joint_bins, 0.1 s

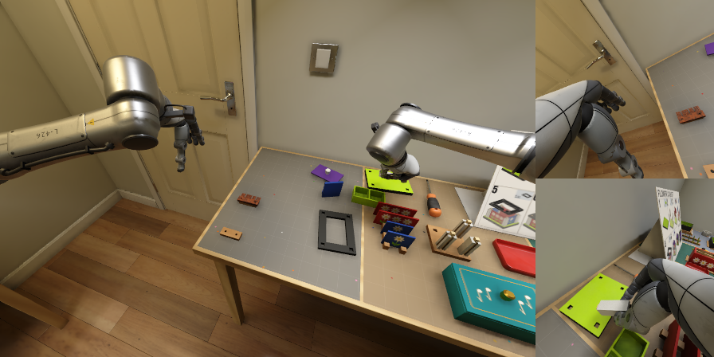R joints 73 60 -71 88 -133 94 -40, 719 -363 100, 42 1 -91, 2 -100 0, 6, tips 16 35 134, 17 66 135, 7 48 73, -11 44 65. L joints 62 70 -47 131 60 -88 72, 603 241 239, 0 0 -100, -100 0 0, 104, tips 9 10 133, 25 -112 135, 7 -113 135, -11 -113 131. Torso joints 658. Camera 140 6 565, 75 5 -66, 7 -100 0

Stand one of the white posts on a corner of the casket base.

130 128 126 122 134 121 101 0 128 128 128 128 128 128 128 128 127 128 129 127 128 128 128 128 128 128 128 255 128 128 128 128 128 128 128 128 128 128 128 128 128
